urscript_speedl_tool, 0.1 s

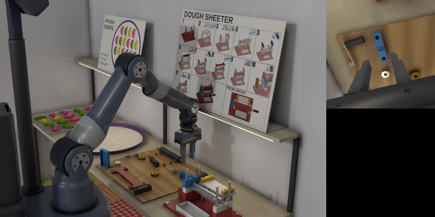R 100 755 1690, -1 100 0, -76 0 -65, 37. Base. Camera 1669, 0 31 95, 100 0 0

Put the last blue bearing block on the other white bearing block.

speedl(in_tool([0.005, 0.002, 0.093, 0.00, 0.00, 0.00]), a=5)
rq_move(176)
set_base([0.000, 0.000, 0.00])
